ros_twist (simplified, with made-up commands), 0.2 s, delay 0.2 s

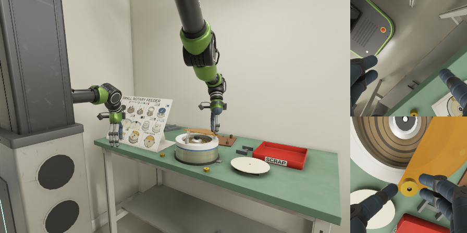R 627 -85 137, 4 2 -100, 84 54 5, 30, tips 0 -24 145, 12 23 147, -12 23 146. L 329 274 102, 0 0 -100, 81 59 0, 88, tips 0 53 146, 12 -52 147, -12 -52 147. Base. Camera -274 -501 409, 79 58 -20, 59 -81 -1

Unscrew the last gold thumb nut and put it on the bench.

right_twist: {linear: {x: -0.003, y: 0.001, z: 0.002}, angular: {x: 0.01, y: -0.02, z: -2.08}}
right_gripper: {position: 0.029}
right_thumb: {thumb_x: 0.000, thumb_y: 0.000, thumb_z: 0.000}
right_index: {index_x: 0.000, index_y: 0.000, index_z: 0.000}
right_middle: {middle_x: 0.000, middle_y: 0.000, middle_z: 0.000}
left_twist: {linear: {x: 0.000, y: 0.000, z: 0.000}, angular: {x: 0.00, y: 0.00, z: 0.00}}
left_gripper: {position: 0.089}
left_thumb: {thumb_x: 0.000, thumb_y: 0.000, thumb_z: 0.000}
left_index: {index_x: 0.000, index_y: 0.000, index_z: 0.000}
left_middle: {middle_x: 0.000, middle_y: 0.000, middle_z: 0.000}
cmd_vel: {linear: {x: 0.000, y: 0.000}, angular: {z: 0.00}}
